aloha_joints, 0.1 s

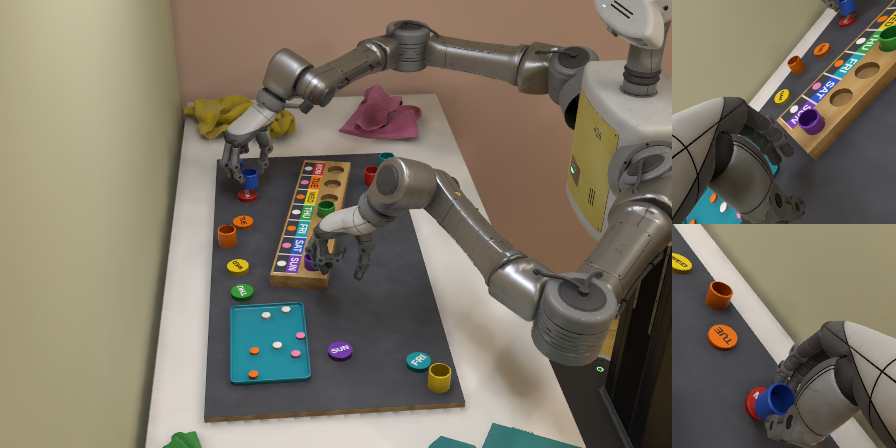R joints 77 52 -66 88 71 -59 32, 791 -177 67, 0 0 -100, 91 42 0, 30, tips 15 26 134, 26 71 135, 7 72 135, -11 44 66. L joints 61 68 -49 125 66 -71 45, 627 212 88, 0 0 -100, -90 44 0, 44, tips 14 -21 134, 26 -80 135, 7 -81 135, -11 -43 71. Torso joints 555. Base. Camera 748 1506 1015, -7 -84 -54, -100 8 0
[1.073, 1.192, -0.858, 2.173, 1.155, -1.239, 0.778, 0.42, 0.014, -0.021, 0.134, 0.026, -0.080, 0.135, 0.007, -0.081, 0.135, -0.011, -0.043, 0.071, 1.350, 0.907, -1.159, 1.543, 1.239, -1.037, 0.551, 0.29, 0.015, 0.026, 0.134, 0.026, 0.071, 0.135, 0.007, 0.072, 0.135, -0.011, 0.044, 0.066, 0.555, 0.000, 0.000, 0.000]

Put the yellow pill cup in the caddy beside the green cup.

[1.004, 1.343, -0.806, 2.239, 1.235, -1.174, 0.724, 0.42, 0.013, -0.021, 0.134, 0.026, -0.080, 0.135, 0.007, -0.081, 0.135, -0.011, -0.043, 0.072, 1.390, 0.883, -1.208, 1.649, 1.182, -1.065, 0.717, 0.15, 0.015, 0.032, 0.133, 0.025, 0.069, 0.135, 0.007, 0.071, 0.135, -0.011, 0.044, 0.066, 0.551, 0.000, 0.000, 0.000]
